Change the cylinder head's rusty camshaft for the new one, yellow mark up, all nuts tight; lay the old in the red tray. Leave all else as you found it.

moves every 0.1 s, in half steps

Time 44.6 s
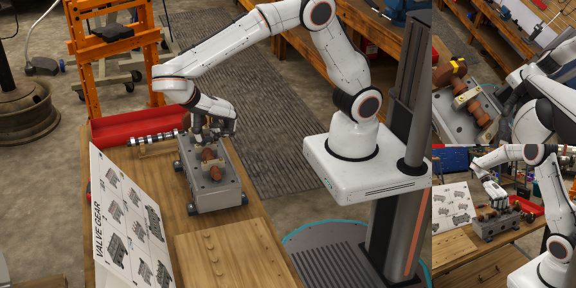C534 R483702550500600497577502564000t525554654i526579656m509562600r486557589l470556580e552608564

R502500502504392500500i501494498m500500496r500501497l500501497
R502500504504392500500t501506498i501494497m500500496r500501497l501501497
R502498504502394502500i501493497m500500497r500501497l500501497
R502500502502392502500t501506497m500501497r500501497
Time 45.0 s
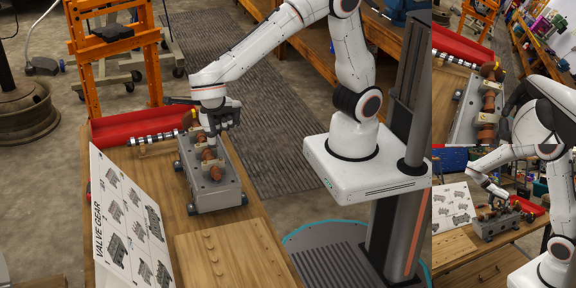C534 R484702551501600499506501600000t525554654i526579657m509562595r486558585l470557577e568602565

R500500502502394502500t501507497i502492496m500501497r500501497l500501498
R500498502500398500500i502491496r499501497
R500498502500402500500t501508496i502491495m500500498r499501498l500501498
R498498502500408502500i501490495m500500498r499502498
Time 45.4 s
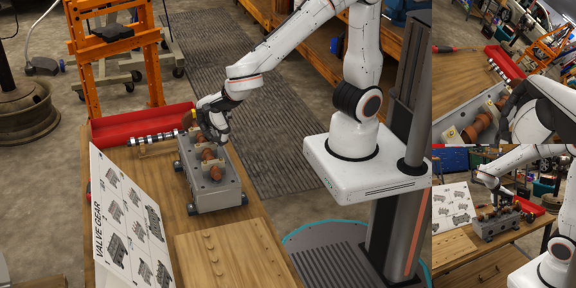C534 R484702552502600500434501575000t525554654i527579657m509563593r485559582l469559575e588597576

R496498502498412504500
R496498502498420504500t501509495m500501497r500502498l501501498
R498498500498428502500
R498498500498438502500
